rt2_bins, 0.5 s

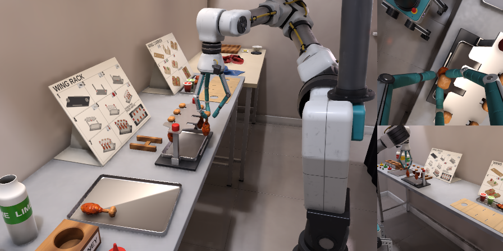R 406 -181 1004, 0 1 -100, 100 7 0, 23, tips 0 -16 198, 17 8 199, -17 9 199. Base. Camera 70 685 1399, 39 -82 -43, -90 -43 0

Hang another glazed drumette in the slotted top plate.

0 154 129 124 128 128 128 242 128 128 128 128 128 128 128 128 128 128 128 128
